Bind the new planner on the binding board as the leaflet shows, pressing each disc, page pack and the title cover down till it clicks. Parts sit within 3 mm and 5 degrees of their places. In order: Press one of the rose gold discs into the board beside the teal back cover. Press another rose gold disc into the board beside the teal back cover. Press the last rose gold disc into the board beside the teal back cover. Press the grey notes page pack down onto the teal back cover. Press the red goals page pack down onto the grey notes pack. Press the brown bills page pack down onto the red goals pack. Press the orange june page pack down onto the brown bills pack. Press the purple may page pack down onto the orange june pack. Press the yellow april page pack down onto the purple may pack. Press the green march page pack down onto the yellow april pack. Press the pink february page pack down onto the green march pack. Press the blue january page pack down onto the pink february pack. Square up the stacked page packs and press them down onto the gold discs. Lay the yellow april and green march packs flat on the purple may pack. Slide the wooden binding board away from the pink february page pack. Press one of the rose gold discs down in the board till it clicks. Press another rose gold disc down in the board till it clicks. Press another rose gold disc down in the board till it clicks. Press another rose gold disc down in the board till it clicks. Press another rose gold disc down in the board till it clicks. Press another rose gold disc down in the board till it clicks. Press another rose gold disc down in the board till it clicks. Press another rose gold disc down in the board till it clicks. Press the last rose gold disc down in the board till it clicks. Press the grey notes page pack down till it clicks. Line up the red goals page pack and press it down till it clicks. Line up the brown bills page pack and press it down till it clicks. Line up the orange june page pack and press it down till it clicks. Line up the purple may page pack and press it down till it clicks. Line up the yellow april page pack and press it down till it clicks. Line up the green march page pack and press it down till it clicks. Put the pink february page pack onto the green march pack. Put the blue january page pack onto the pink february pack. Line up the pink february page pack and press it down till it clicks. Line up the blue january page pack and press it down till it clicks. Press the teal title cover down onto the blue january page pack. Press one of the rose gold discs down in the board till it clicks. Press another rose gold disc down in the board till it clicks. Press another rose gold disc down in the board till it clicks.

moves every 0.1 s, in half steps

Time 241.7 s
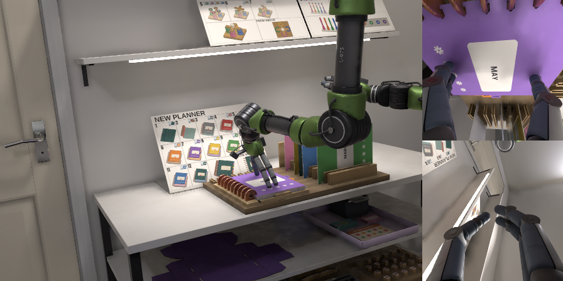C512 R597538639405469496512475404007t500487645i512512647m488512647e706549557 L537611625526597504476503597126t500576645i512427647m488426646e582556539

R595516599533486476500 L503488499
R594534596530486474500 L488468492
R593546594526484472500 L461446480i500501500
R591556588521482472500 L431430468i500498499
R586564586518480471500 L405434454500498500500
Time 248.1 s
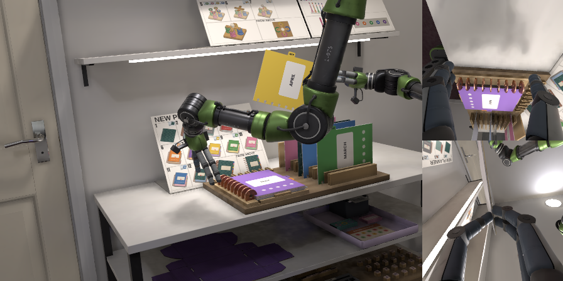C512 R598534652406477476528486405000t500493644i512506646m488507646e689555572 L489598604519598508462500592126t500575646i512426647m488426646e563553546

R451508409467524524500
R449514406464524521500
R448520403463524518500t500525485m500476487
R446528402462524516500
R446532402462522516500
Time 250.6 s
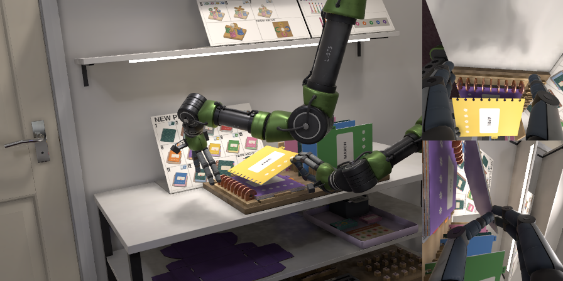C512 R562594604437470572495409458000t500494643i512506646m488507647e669554579 L489598604519598508462500592126t500575646i512426647m488426646e563553546

hold
R504510502501500507500
R504524502500502513500t500524486i500475486m500474484
R503536499501502512500
R499536497
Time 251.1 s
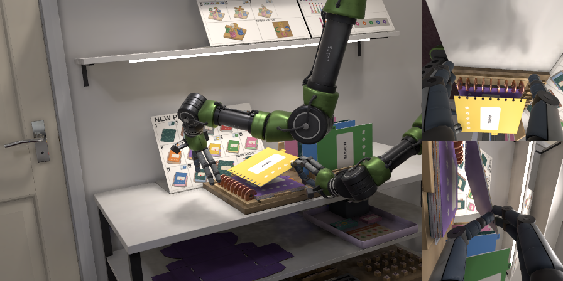C512 R562598604439467572499409458000t500494644i512506646m488507647e665554578 L489598604519598508462500592126t500575646i512426647m488426646e563553546

R501532498502500501500
R503522499
R503512499
hold
hold
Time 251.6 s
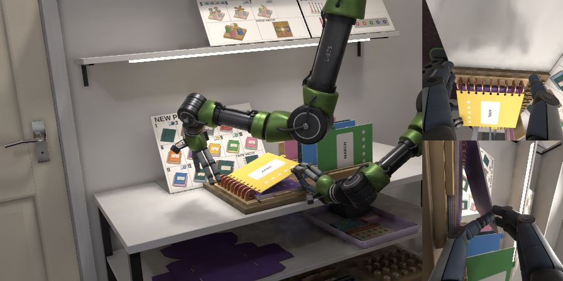C512 R562602604439466572499410457000t500494644i512506647m488507647e661553577 L489598604519598508462500592126t500575646i512426647m488426646e563553546

hold
L521496507501500498500
R501498498503498499500 L541496517
R499498497 L557496524502500496500
R495498496 L561496526502498496500
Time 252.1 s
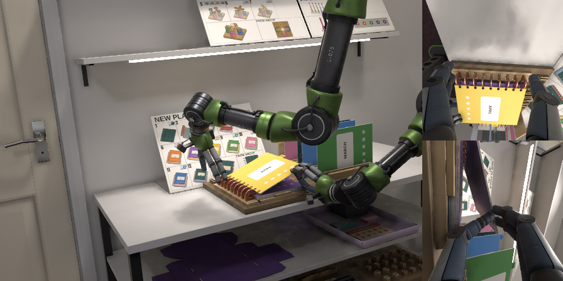C512 R561602604438466571499410456000t500494644i512506647m488507647e661553577 L495598606521597508462500592126t500575646i512426647m488426646e566553546

R492498494t500523487i500475485 L559494525
R488498492 L557496524502498496500
R488498492 L557496524
R492500494 L559496525500500496500
R495500496498502499500 L561494526500500496500
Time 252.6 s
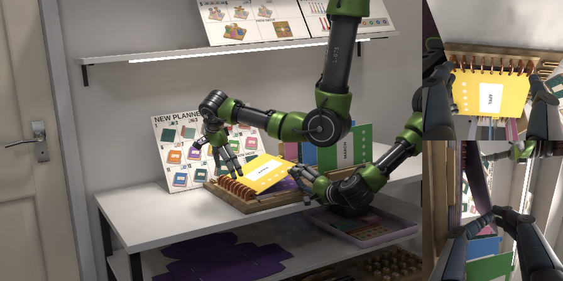C512 R559603603438466571499410456000t500494644i512506646m488507647e657552576 L507597612523597509461501592126t500575646i512426647m488426646e573555544

R498500499497502497500 L561496526
R500500500492504494500 L561504526
R503502499485504493500 L563512527501500498500
R503506497478506494500 L555518523
R505510498474506495500 L546522519
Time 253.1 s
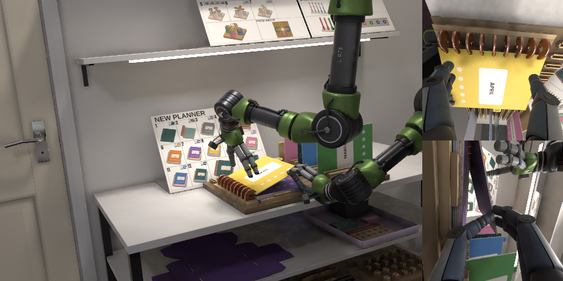C512 R558604602439476576494406465000t500494644i512506646m488507646e659552576 L520599617525597509461501592126t500575646i512426647m488426646e578555541

R506512501471508496500 L530526512
R506512501469506495500 L519526507
R504512500469506497500 L510526502
R504512500469506497500 L506526501
R504508500 L504528500
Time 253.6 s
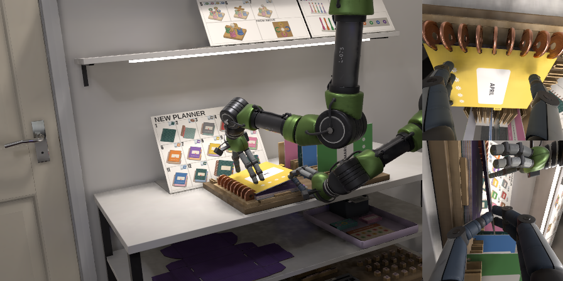C512 R559607603442496582490401488000t500493644i512506646m488506646e663553577 L523605619525596509461501592126t500575646i512426647m488426646e580556540

L503528499
R503500499496500498500 L501524498
L501520498
hold
hold
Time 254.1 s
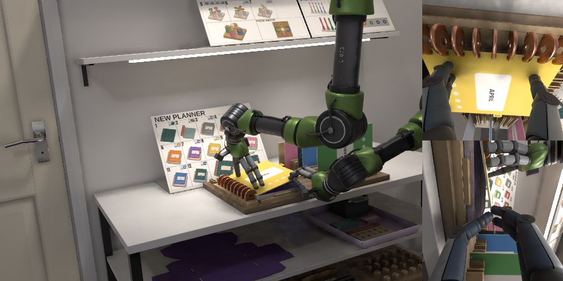C512 R559608603443499582489401491000t500493644i512505646m488506646e664553578 L523609619525596510461501592126t500575646i512425646m488426646e580556540

hold
Rt500513494i500488494m500487494
Rt500500499i500499500m500499500
Rt500499500i500501500m500501500
Rt500498500i500503500m500503500
Rt500499500i500503500m500503500 Li500502500
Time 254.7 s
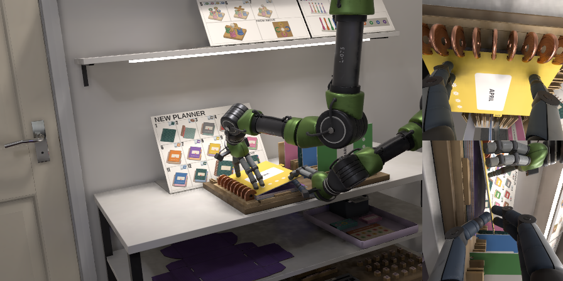C512 R559608603443499582489401491002t500489645i512507646m488508646e664553578 L523609619525596510461501592126t500575646i512425646m488426646e580556540

hold
Rt500500499
Rt500501499
R503500497 Li500502501
R506500492t500502499
R509502484
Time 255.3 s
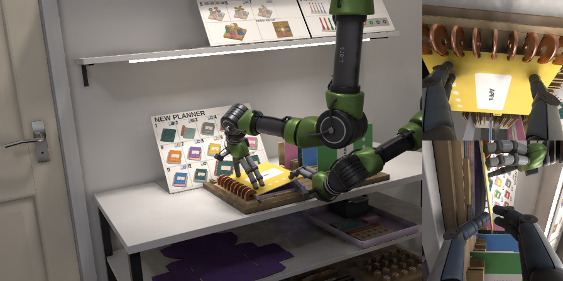C512 R560608602443499582489401491005t500487645i512509646m488509646e664553578 L523609619525596510461501592126t500575645i512425646m488426646e580556540

R513502477t500503499
R517502468 Li500502502
R521498459
R523480464508496502500 L503496499
R522452481521486498500i500502500m500501500 L503486499i500502501
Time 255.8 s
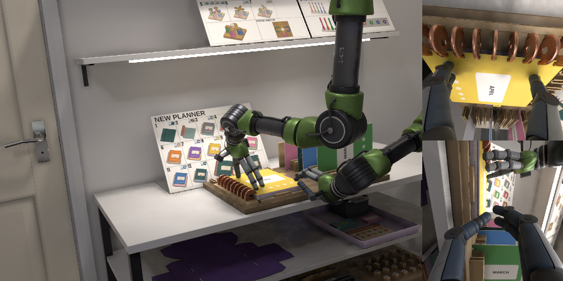C512 R563607595442497581489401488002t500489644i512509646m488509646e665554577 L523610619525596509461501592126t500575646i512426647m488426646e580556540

R521428498531478499500t500499501i500503500m500502500 L515484505500504500500
R519416507538474500500t500498501 L541488517500512500500i500500499
R518414508539472502500 L564496529498520499500i500499499
R516414508540472503500 L574502534498526499500
R516416508540472505500 L564508529498522499500
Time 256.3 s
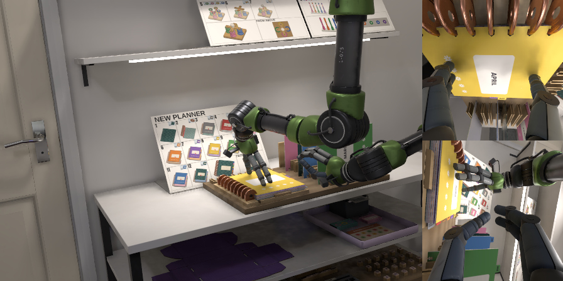C512 R566589596427478565494408461006t500488645i512511646m488511646e680556582 L532609623526596505472503596126t500575646i512427647m488426646e581556540

R518416508541472506500m500501500 L541518517500514500500
R519418511541472506500 L517524506
R521418512542472504500 L504526500
R520420514541474501500 L503528497
R521422516541474501500 L504536495
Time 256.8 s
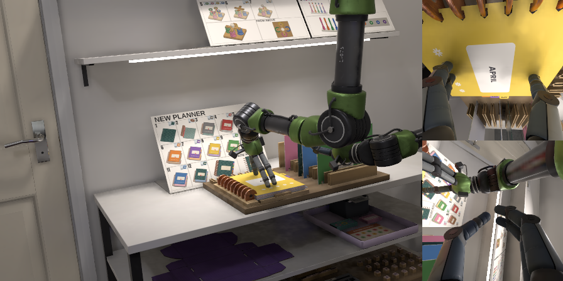C512 R570571598417460539506424436007t500488645i512512646m488512646e695555587 L536611625525597505476502597126t500574646i512424646m488426646e581556540

R522426523540474499500 L504538495
R523428531541474497500 Lt500501499i500503501
R524430538540474494500 L503530493t500502499
R526432545539476492500 L503514493i500504502
R529434553539476487500 L503506493i500505502
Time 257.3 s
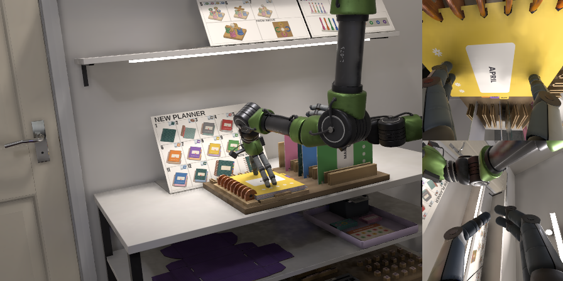C512 R575555604411456510518445418007t500488645i512512646m488512646e711552585 L536611625525597504476502597126t500575645i512425646m488426646e581556540

R536436561540478485500 L504504495i500504502
R546438567539478483500 L505502498t500501500i500504502
R559442573539478483500 L509502500
R569448580538480480500 L513502501
R578456584538482480500 L513504501
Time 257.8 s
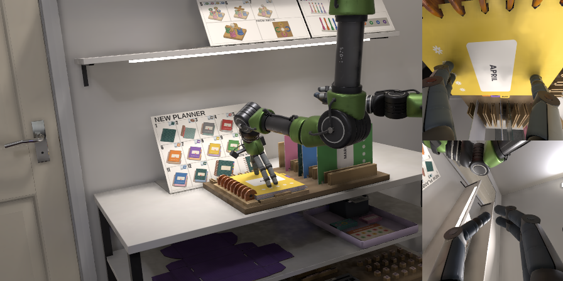C512 R586543619406470484526467409007t500488645i512512646m488512646e716549566 L537611625526597504476503597126t500577645i512426647m488426646e582556540

R587470588536482479500 L506494501t500499501
R596484588534482478500 L495478496t500498501
R606500586532482477500 L474456486
R613514580531484477500 L442434473i500499500
R616528573528486478500 L413430460500498500500i500498499
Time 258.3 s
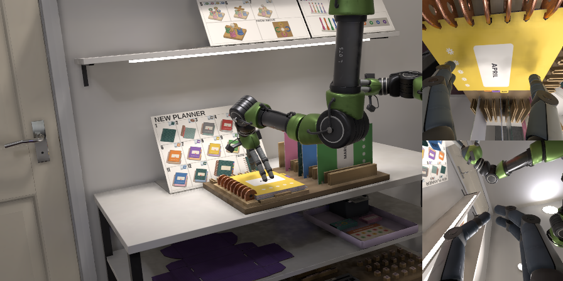C512 R608543637406492468533485407007t500488645i512512647m488512646e695551556 L532603623526596504476502597126t500575646i512428648m488426646e581556540

R617540567524486476500 L394444449499496502500
R615548562521486479500 L385464445499492502500
R613558556516486479500 L377484441500488504500
R608566552515486481500 L375496440501486507500
R602578547515486483500 L374504440501484507500
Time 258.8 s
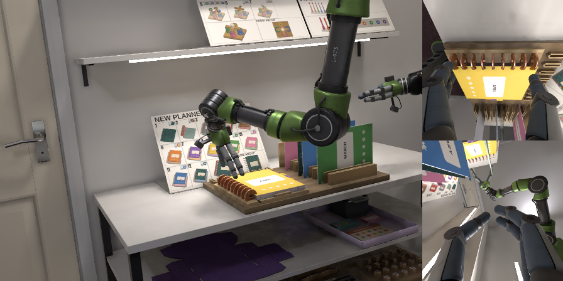C512 R632555650409512459540493409007t500488645i512512646m488512646e684555569 L506598611523597507469501595126t500575646i512427647m488426646e572554545

R592590540513486486500 L385504443499486506500
R576606531511488490500 L405502454499488506500
R554618516509490495500 L434500467499492506500
R528628497510492498500 L464500481
R510614487
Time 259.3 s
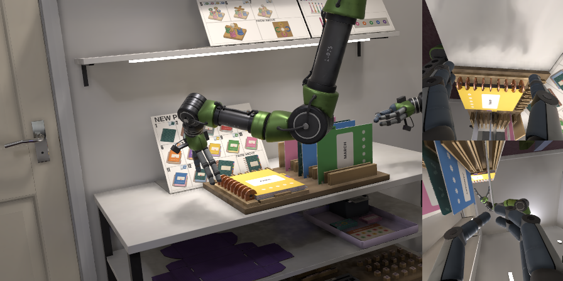C512 R645579654414520454547497412007t500488645i512512646m488512646e683556580 L489598604520598508462500593126t500575646i512427647m488426646e563553546

R500572487504496500500
R499532493
hold
R500500500
hold
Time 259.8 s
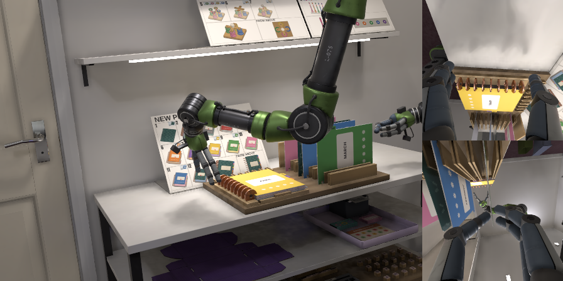C512 R644585653414521453548498412007t500488645i512512646m488512646e684556581 L489598604519598508462500593126t500575646i512427647m488426646e563553546

hold
hold
L503498499
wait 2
R481500489
R461498480
R454498476
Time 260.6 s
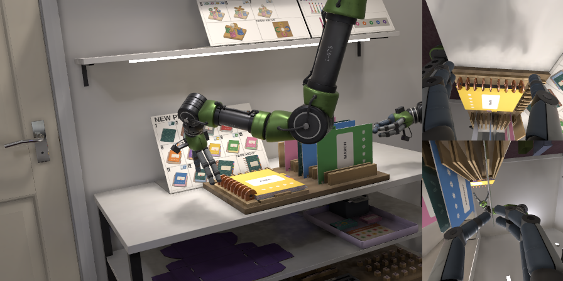C512 R642585652414521453548498412007t500488645i512512646m488512646e683556579 L489598604519598508462500593126t500575646i512427647m488426646e563553546

R462498478
R475498486
R484500491500502500500
hold
hold
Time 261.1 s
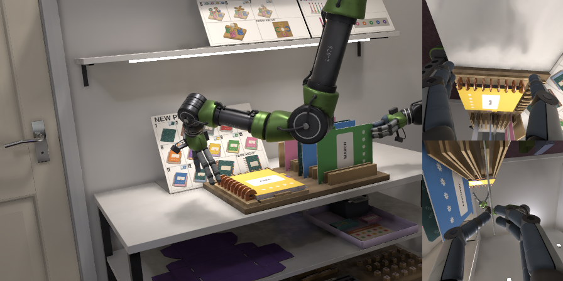C512 R635585649414521453547498412007t500488645i512512646m488512646e683555575 L489598604519598508462500593126t500575646i512427647m488426646e563553546

hold
Rt500503500i500496500m500497500
Rt500504500i500495500m500496500
Ri500495500m500496500
Rt500504500i500495500m500496500
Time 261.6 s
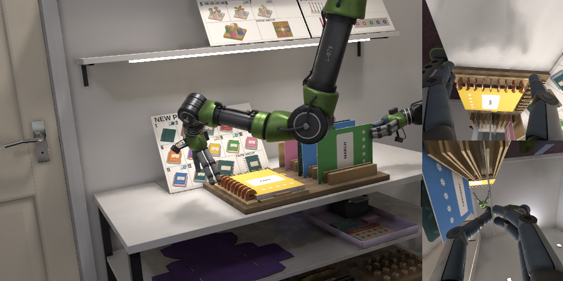C512 R635585649414521454547498412000t500491645i512508647m488508647e683555575 L489598604519598508462500593126t500575646i512427647m488426646e563553546

Rt500499500i500499500m500496500
Rt500504498i500496498m500497499
Rt500516491i500487493m500489494
Rt500526484i500479489m500482490
Rt500528482i500477487m500479488
R503498499
R503494499t500526484
R503484499
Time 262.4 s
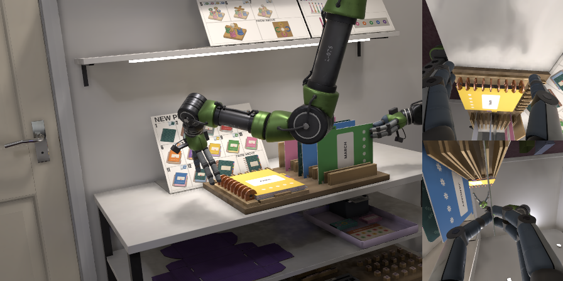C512 R636585649414521454547498412000t500493644i512506646m488506645e683555575 L489598604519598508462500593126t500575646i512427647m488426646e563553546

R501468498
R501440498
R501412498
R499388497
R494376495
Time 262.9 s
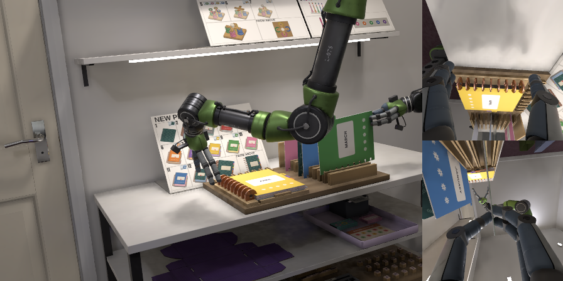C512 R635572649414522454547498412000t500493644i512506646m488506646e683555573 L489598604519598508462500593126t500575646i512427647m488426646e563553546

R484368491
R475368486
R461370480
R448378474498500504500
R439404470490504513500
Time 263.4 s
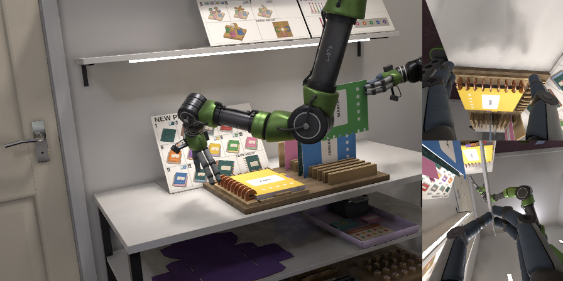C512 R629544646414522454547498412000t500493644i512506646m488506646e684555573 L489598604519598508462500593126t500575646i512427647m488426646e563553546

R434436467478508523500
R432464462471512530500
R431476459469514534500
R431484453468518531500
R430490450468520531500
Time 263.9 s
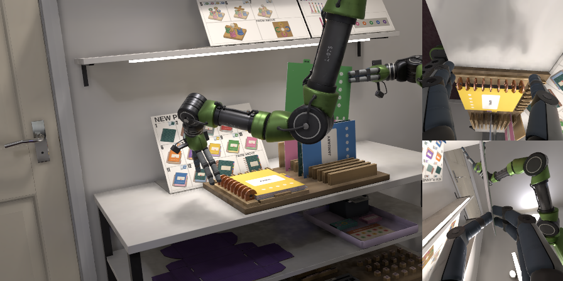C512 R614534639409496459541490409000t500493644i512506646m488506646e689553563 L489598604519598508462500593126t500575646i512427647m488426646e563553546

R431500449468522527500
R432508447466522526500
R434518448464522521500
R433526445463524518500
R434536443464524516500
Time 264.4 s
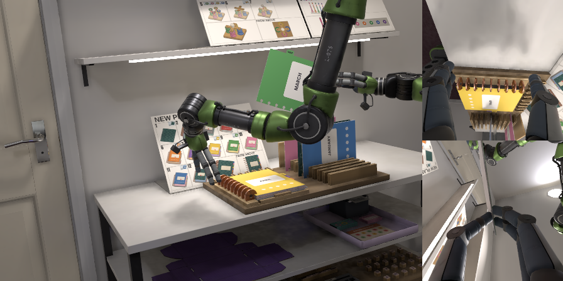C512 R598535628407472478530473408000t500493644i512506646m488506646e706548554 L489598604519598508462500593126t500575646i512427647m488426646e563553546

R433544440464526516500
R431548440464526516500
R429552439464526516500t500525485m500478487
R430552437465524519500
R433552436465524519500
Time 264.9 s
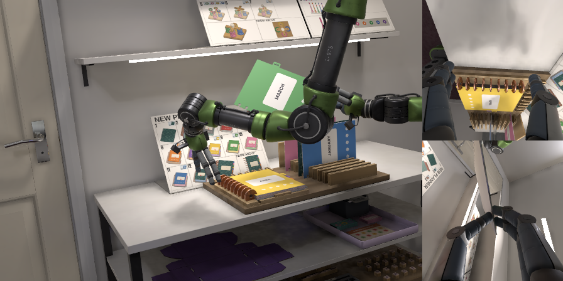C512 R583545616409458505518452414000t500493643i512506646m488507646e718549574 L489598604519598508462500593126t500575646i512427647m488426646e563553546

R438554438465524519500
R444558444466526517500
R449564452466526515500
R454570461466528513500
R460576473465528510500
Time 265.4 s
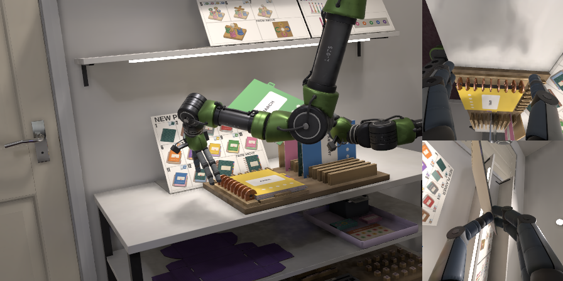C512 R570558606419452533510433427000t500493643i512506646m488507646e701554587 L489598604519598508462500593126t500575646i512427647m488426646e563553546

R464582481465530508500
R469588490467530505500
R473592496465530504500
R475596497465530504500
R478598494464528506500
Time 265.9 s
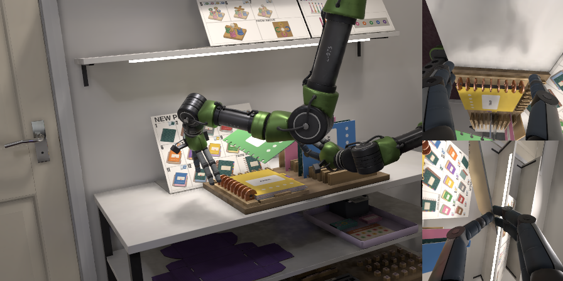C512 R564578605432460561500416445000t500494643i512506646m488507646e680556583 L489598604519598508462500593126t500575646i512427647m488426646e563553546

R485588493476520504500
R495572496
R501552498496502500500t500524486m500477486
R504534500
R502518501
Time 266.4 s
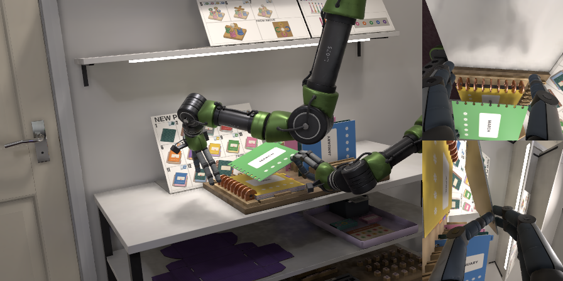C512 R562593604438466571497411455000t500494643i512506646m488507646e668554579 L489598604519598508462500593126t500575646i512427647m488426646e563553546

hold
hold
R503498499
hold
R504500500
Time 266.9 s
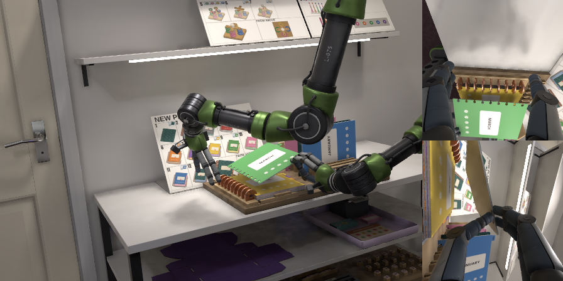C512 R562594604438467571497411455000t500494643i512506646m488507646e667554579 L489598604519598508462500593126t500575646i512427647m488426646e563553546

R504512502497498503500
R504526502495496506500
R502534501
R502536501497498503500t500523487i500476487m500476486
R501530498
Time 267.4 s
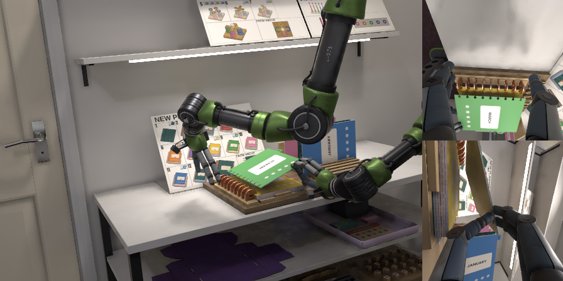C512 R562599605437467571500410457000t500494643i512506646m488507646e665554578 L489598604519598508462500593126t500575646i512427647m488426646e563553546

R503522499
R503512499
hold
hold
hold
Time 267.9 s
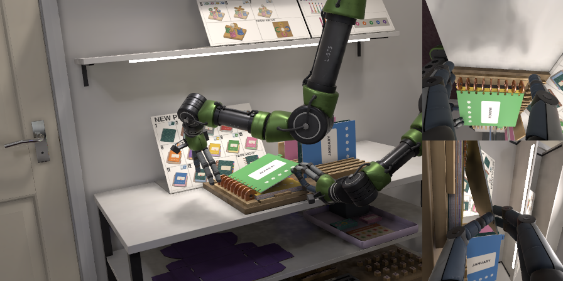C512 R562603605437468571499409458000t500494643i512506646m488507646e663553578 L489598604519598508462500593126t500575646i512427647m488426646e563553546

R501498498502500501500 L521496507501500498500
R501496498504498502500 L541494517
R497496497 L556494521502498496500
R495496496 L560494523
R492498494 L560494523500498496500
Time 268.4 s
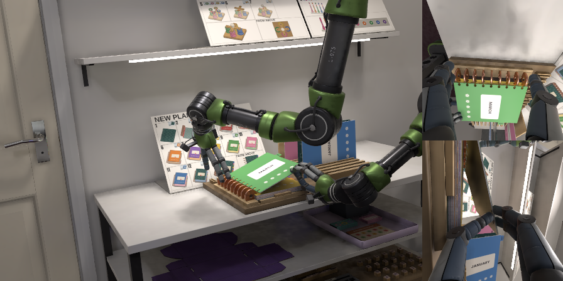C512 R561602604437466570500410457000t500494643i512506646m488507646e662553577 L498598607521597509461500592126t500575646i512427647m488426646e567554545

R490498493 L559494525
R490498493t500522488i500476486m500475485 L558494527500500496500
R490498493 L559496525502498496500
R494498495498502499500 L559494525502498496500
R497500497497502497500 L560496523
